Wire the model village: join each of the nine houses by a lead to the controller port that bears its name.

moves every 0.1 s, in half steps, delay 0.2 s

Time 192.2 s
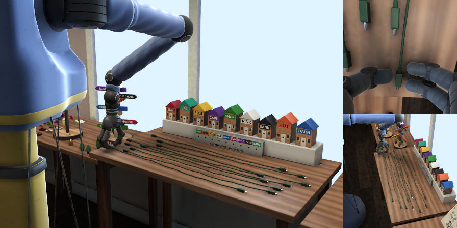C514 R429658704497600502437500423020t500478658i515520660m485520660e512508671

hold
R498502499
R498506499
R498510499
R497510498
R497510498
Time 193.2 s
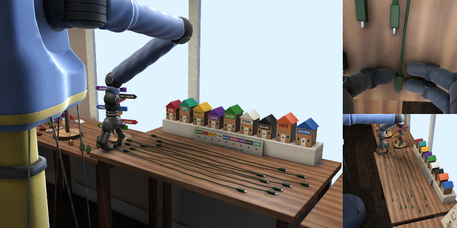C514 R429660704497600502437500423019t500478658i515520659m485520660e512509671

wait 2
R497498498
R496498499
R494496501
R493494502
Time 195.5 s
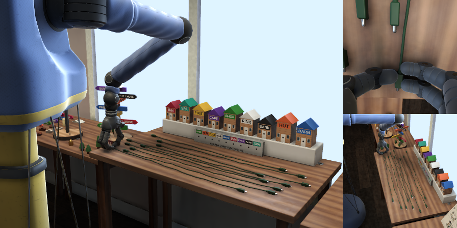C514 R428660705497600502437500423004t500485658i515510659m485513660e511509671

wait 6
R502492497
R518476493
R540462493500504500500
R571458496500516500500
R594462499500528500500e573470445
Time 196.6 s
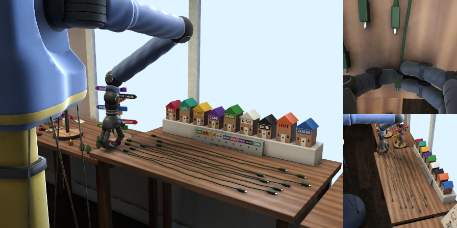C514 R431657704497600502436500423004t500485658i515510659m485513660e516506668

R606470500500538500500e572476439
R606476506498546499500e566480440
R601480512498550499500
R597482514498552499500
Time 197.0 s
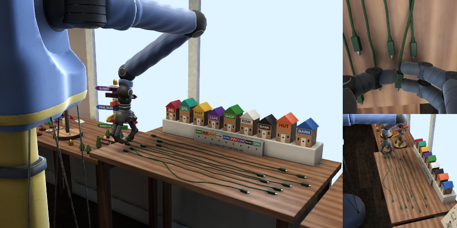C514 R448650704498600503423500436004t500485658i515510659m485513660e528501659

R595484515498552499500
R593486513498554499500e538498454
R593490511498554499500e533500457
R595494507498554499500e534502456
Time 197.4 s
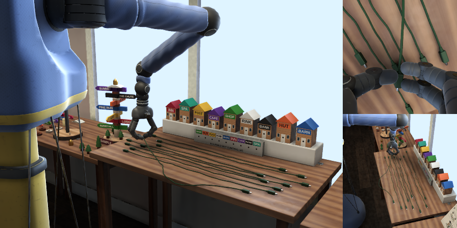C514 R473646707499600502403499474004t500485658i515510659m485513660e541499645

R596498503498552499500e534508453
R598498504500552497500e532510452
R599500503501552498500e527506458
R601508500500550500500
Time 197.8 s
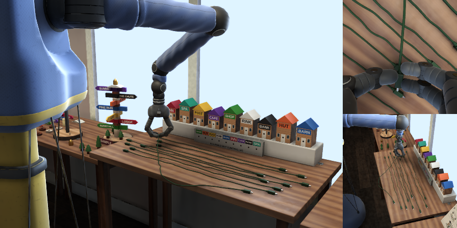C514 R494646709500600501401499514004t500485658i515510659m485513660e549500634

R606512503500546500500
R605516508498540499500
R593520516500528497500e502520491
R570520524501516498500e493514510
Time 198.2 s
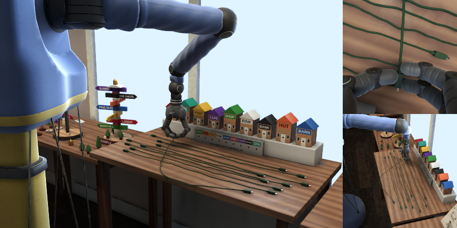C514 R517648710500600501412499548004t500485658i515510659m485513660e554502626

R546514525e489512517
R525506519
R511498509
R502496501
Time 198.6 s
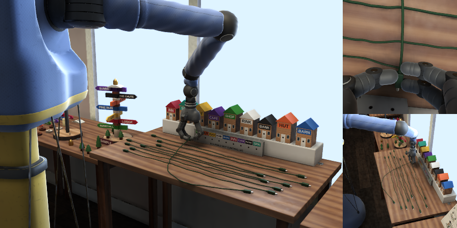C514 R531653715500600501418500557004t500485658i515510659m485513660e553504628

hold
hold
R511494511502498497500
R523492523504496495500
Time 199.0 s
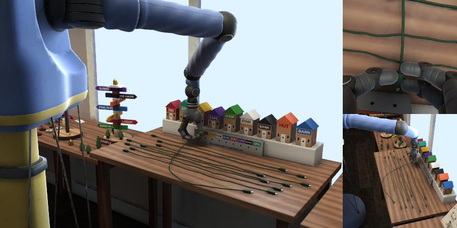C514 R532653715500600501418500557004t500485658i515510659m485513660e553504628

R520492523
R512494517
R507496513503500500500
R505496509
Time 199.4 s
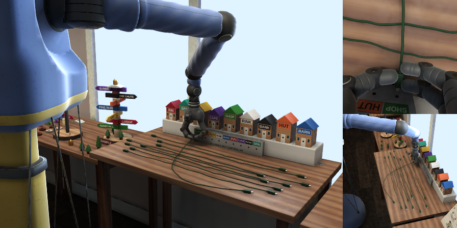C514 R536652720502600502417500556004t500485658i515510659m485513660e551504629

R507496510
R509496512
R507496513
R507496513
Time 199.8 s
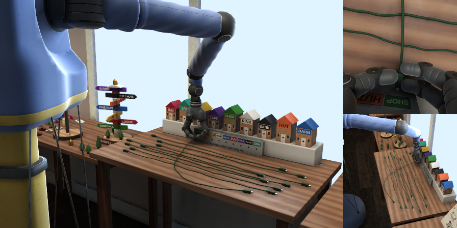C514 R538652722502600503417500555004t500486658i515510659m485513660e551505630

R507496510
hold
hold
R503494502t500514491i500489494m500487493
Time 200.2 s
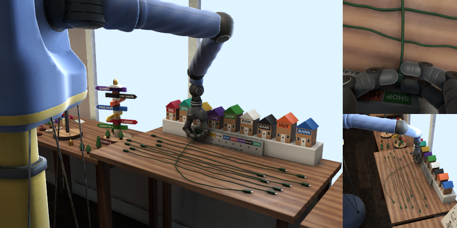C514 R539652723502600503417500556004t500485658i515510660m485513660e550505631

R500494500t500506495i500497497m500495496
Rt500496499i500507499m500504499
Rt500493501i500510501m500508500
Rt500492501i500511501m500508500
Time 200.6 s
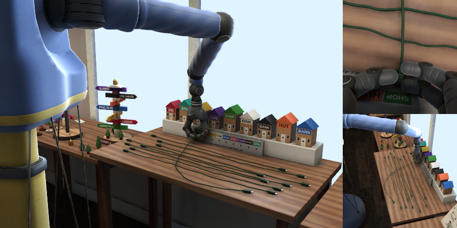C514 R539652723502600504417500556005t500485658i515511659m485513660e551505631

R498492496i500506501m500507501
R490478490t500498500m500505501
R482462481498498499500e507478490
R464454462498486499500t500501500i500499500m500499500e515470481
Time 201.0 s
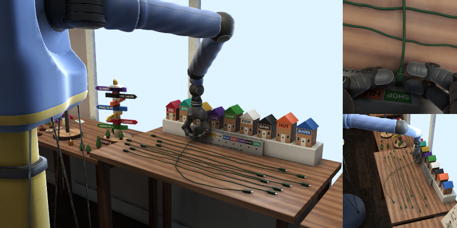C514 R539651723502600504417500556022t500477659i515521660m485521660e551504630

R445458447500472500500e520470470
R430472446499462502500m500498500
R420484459499456502500
R420492486497452500500
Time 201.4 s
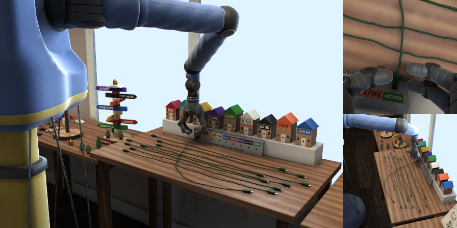C514 R530643715502600504410500543021t500478659i515520660m485522660e555497624

R421496510497448500500
R429498534499448502500e467496556
R437500545500450500500e460496565
R446500554500448500500e455496569
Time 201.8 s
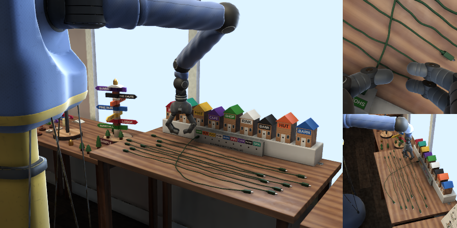C514 R514642714501600504400500508020t500478659i515520660m485521660e551495631

R449498557500448500500e453500567
R452498559500450500500e450496565
R452500562500450500500
R452500566502450501500
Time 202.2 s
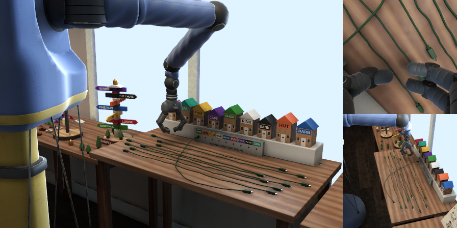C514 R503643725499600503405500470020t500478659i515520660m485521660e541494645

R449506567502450501500
R448510568501452498500
R445514569501454498500
R448524561501466498500e427524562
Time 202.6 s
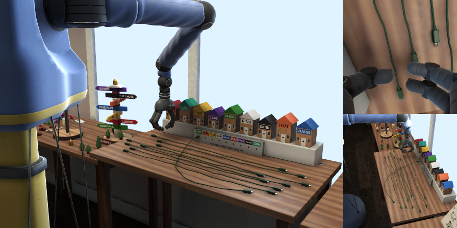C514 R492644740497600502422499437020t500478659i515520660m485521660e528494659

R459534550503478500500e438530548
R475536529e463544525
R489530511e488552503
R497518500500500500500e495540496
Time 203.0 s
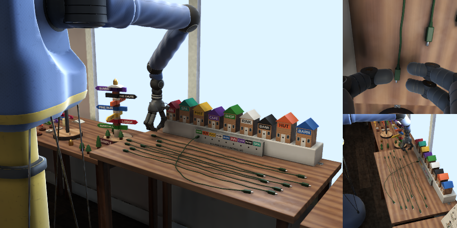C514 R483651752497600502439500421020t500478659i515520660m485521660e516499669

R500504497e496520499
hold
hold
R497504498501504498500
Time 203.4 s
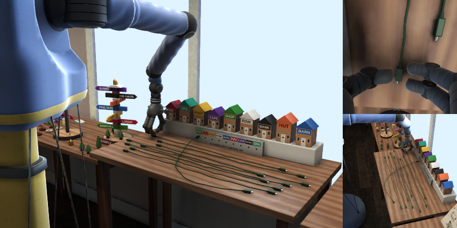C514 R482655753497600501439499421020t500478659i515520660m485521660e516504669

R498514496503508500500
R499520494
R500520497500502500500
R498514499
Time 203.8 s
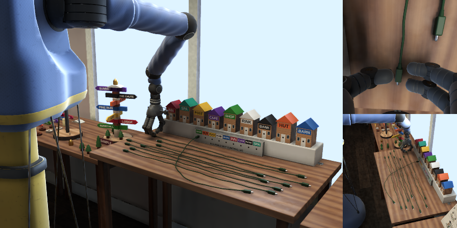C514 R482657753497600503436500423020t500478659i515520660m485521660e516506668

R496508499
hold
hold
Ri500501501
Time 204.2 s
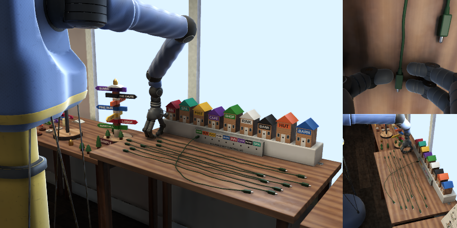C514 R482660753497600502436500423020t500478658i515520659m485521660e515508669

hold
Rt500503500i500497501m500496500
R500496497t500504500i500496501m500495500
R500494497t500504500m500495500
Rt500504500i500495500m500495500
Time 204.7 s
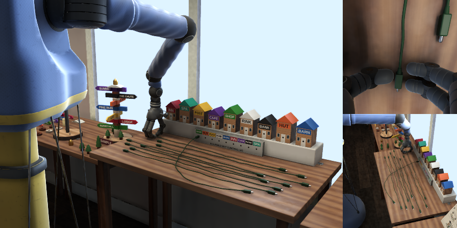C514 R482660753497600502436500423015t500480658i515518660m485518660e515508669

Rt500503500i500495500m500495500
Rt500503500i500495500m500495500
Rt500498500i500495500m500500499
Ri500495500
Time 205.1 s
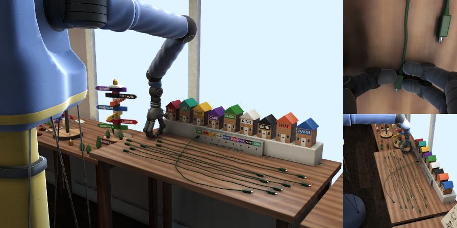C514 R483660753497600502436500423007t500484659i515513660m485514661e516508668

Ri500494499m500501499
Ri500494499
Rt500505498i500498498m500497499
Rt500511495i500494496m500492497
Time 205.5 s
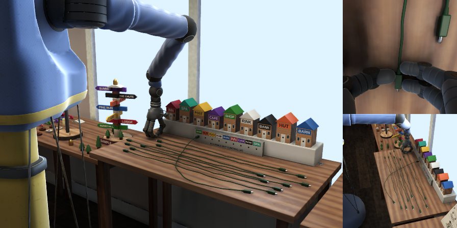C514 R483660753497600502436500423008t500481659i515508661m485515660e516508668

R500494497t500517491i500489493m500487494
R507478488t500517491i500487492m500486493
R519462475500502500500t500516490
R535456454499516502500t500516490i500486492
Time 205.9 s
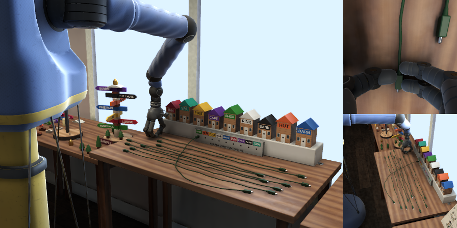C514 R483658752497600502436500423004t500484658i515508660m485513660e517506667

R548460434496534502500m500486493
R552466426495546504500e568492438
R552472426495552506500e567496433
R548476428495554506500
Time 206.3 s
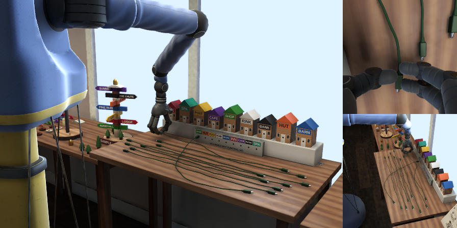C514 R493650739497600502421498439003t500485658i515508660m485513660e531501656

R545478429495556506500
R544484433495556506500
R549486437497556508500
R552492439497556508500e550510422
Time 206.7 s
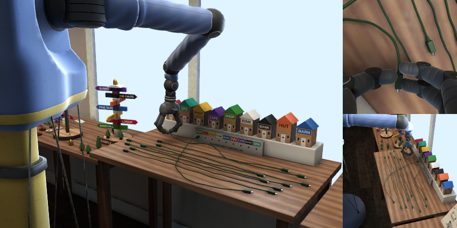C514 R503646725492600502403493476003t500485658i515508660m485513660e546502639

R558496441500556507500e548512418
R561498446500556507500e543512417
R569502450501556506500e538516421
R576510457501554506500e532520426
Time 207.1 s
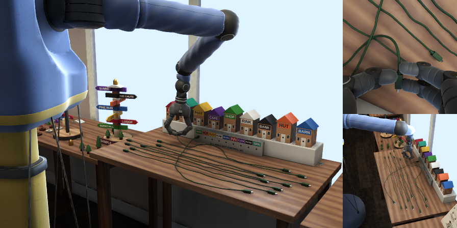C514 R516645712488599505402488518003t500485658i515508660m485513660e557503620

R583516468502550507500e526522434
R581518489504540505500e514518458
R572522505502526504500
R552516517502514501500
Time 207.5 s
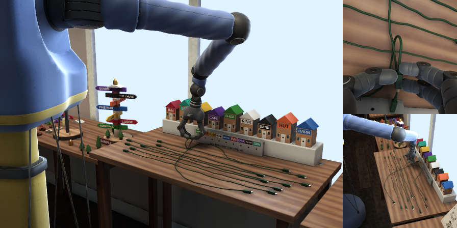C514 R533649706487599511416483551003t500484659i515508660m485513660e562506607

R533508520
R515500514
hold
hold
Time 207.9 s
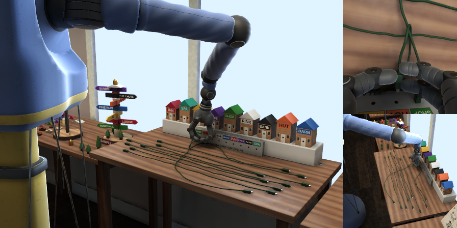C514 R542652710486598512419482556003t500484659i515508660m485513660e562508608

hold
hold
hold
R501500508501504498500
R507502518502506497500
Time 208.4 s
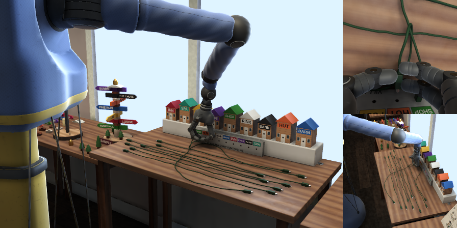C514 R542652710487598512419482556003t500484659i515508660m485513660e562508608

R508502519
R508498516501502498500
R506496512
R507496510
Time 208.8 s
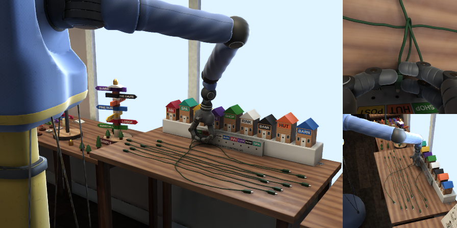C514 R544653713488598513421483558003t500484659i515507660m485513660e561510610

R507496510
R509496512
R512496514
R511496516
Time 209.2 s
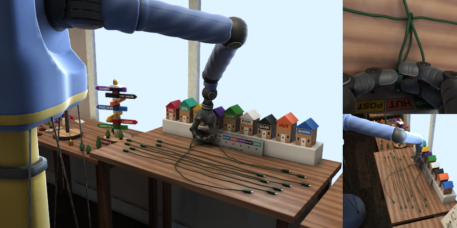C514 R545653716488598513421483559003t500484659i515507660m485513660e560510612

R507496513
R505496509
R505496509500500500500
hold
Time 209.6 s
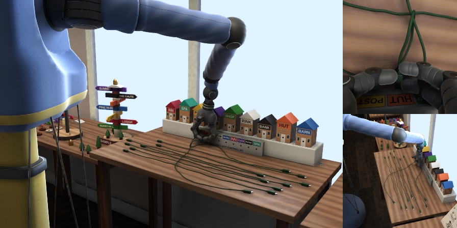C514 R546653717488598513421483559003t500484659i515508660m485513660e559510613

hold
R502496504t500517489
R497496500t500512493i500492495m500491495
Rt500502497i500504498m500500498
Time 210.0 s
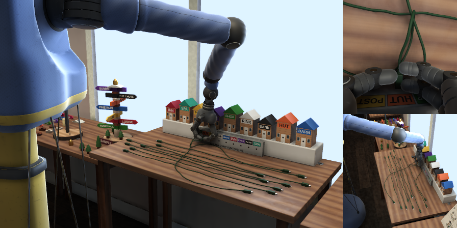C514 R546653717488598513421483559003t500484659i515508660m485513660e559510613

Rt500494500i500512500m500507500
Rt500493500i500513500m500508500
R497492498t500493501i500511501m500508501
R491476488t500497501i500504501m500506501e504486498
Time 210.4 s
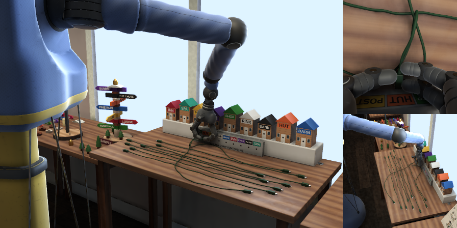C514 R546653717488598513421483559011t500482658i515514659m485516659e559510612

R481458475
R466450446498506499500t500501500m500499500
R458458417498512499500
R476472396498520499500
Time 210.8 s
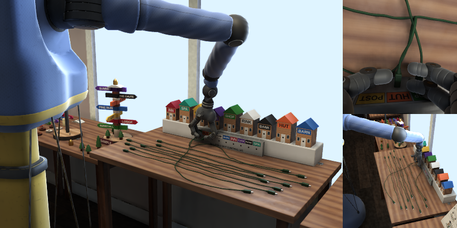C514 R544648713489598513421483559022t500477659i515521660m485523660e563506606

R504484387496528499500e527490405
R537492392496534499500e523486407
R561494403497536498500
R578496411496540499500
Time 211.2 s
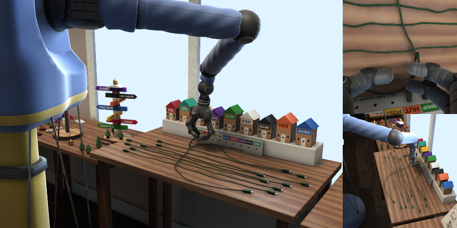C514 R542642691493599514432485572020t500478659i515521660m485521660e569502585

R585494416496542499500
R585492422494544498500
R584492423494544498500e505490441
R584494426494544498500e503488450
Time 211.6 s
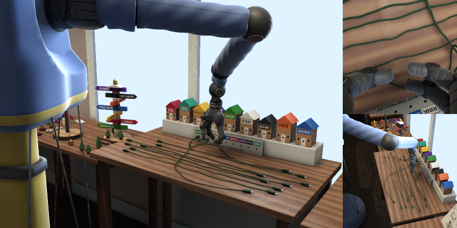C514 R557642675497599513453487587020t500478659i515521660m485521660e571501571

R587494426494544498500e501492453
R588492429494546498500e500494460
R588492429494546498500
R586492430494544498500
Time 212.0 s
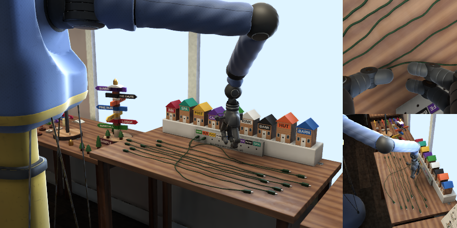C514 R578641657502600508488492599020t500478659i515521660m485521660e572498556

R588490429496542499500
R590490428496542499500
R592490427494542501500
R591492424494540501500
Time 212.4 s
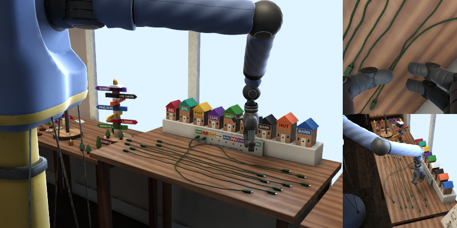C514 R598640642504600504521495598020t500478659i515521660m485521660e572497547

R593492425496536499500
R596494425497534500500
R594500423497530500500e503504510
R582510432497518500500e501508518
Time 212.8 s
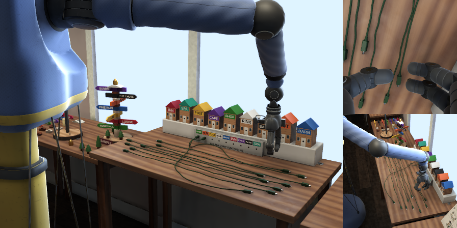C514 R619639626503600499548499588020t500478659i515521660m485521660e572497542

R566516447498506499500e500514520
R541524463e501512526
R519524482e499514524
R505512494
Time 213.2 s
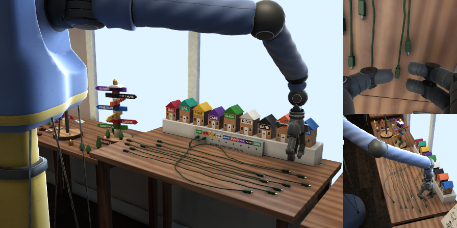C514 R636643613502600498558501581020t500478659i515521660m485521660e572498544

hold
hold
R496496499
R497500500
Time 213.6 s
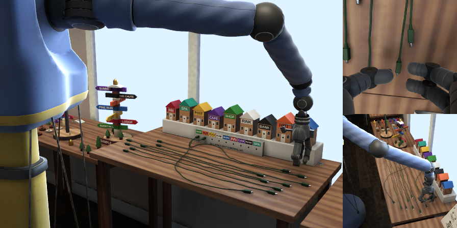C514 R637646611503600498558501582020t500478659i515521660m485521660e572499545

R496518499501504498500
R495536496501506498500
R495538496
R497530498500502500500
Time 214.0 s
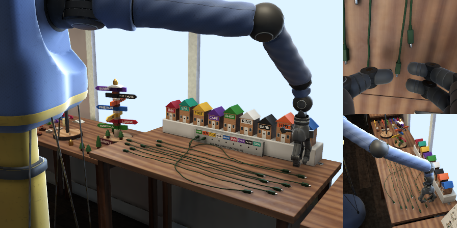C514 R637649611503600498559500581020t500478659i515521660m485521660e572501547

R498526499
R497524498
R497516498
R497508498
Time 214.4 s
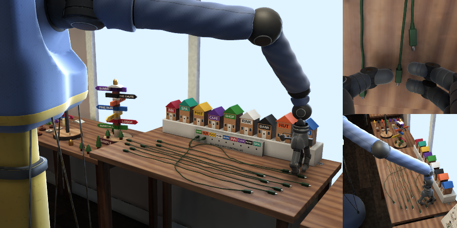C514 R637656611503600498560500580020t500478659i515521660m485521660e572504550

hold
hold
hold
R498496499
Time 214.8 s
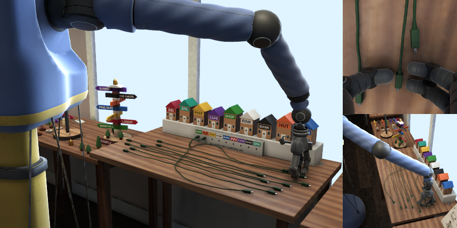C514 R637659611503600498560500580020t500478659i515521660m485521660e572505551

hold
R498500499
R496506499
R496508499
R497508500
R497494498
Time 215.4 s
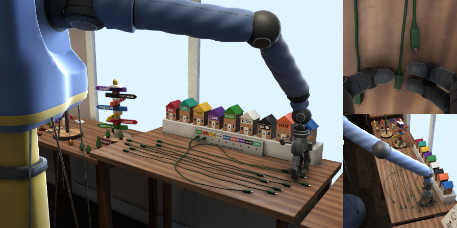C514 R637660611503600498560500580020t500478659i515521660m485521660e572506552

hold
hold
hold
hold
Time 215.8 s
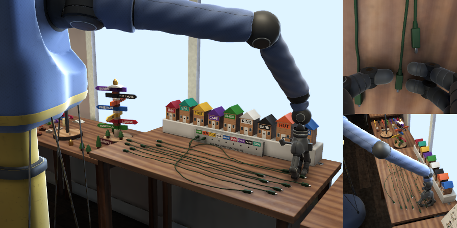C514 R637660611503600498560500580020t500478659i515521660m485521660e572505551

hold
R498494499t500504500i500495500m500495500
R501492498
Rt500504500i500495500m500495500
Rt500504500i500495500m500495500
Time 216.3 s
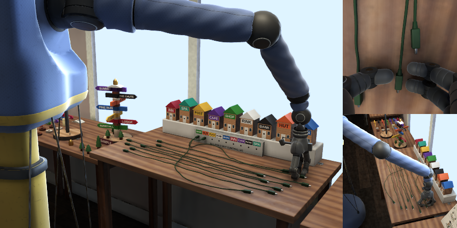C514 R637659611503600498560500580016t500480659i515519660m485519660e572505551

R497496498i500495500m500495500
Rt500503500i500495500m500495500
Rt500498500i500495500m500501500
Ri500495500
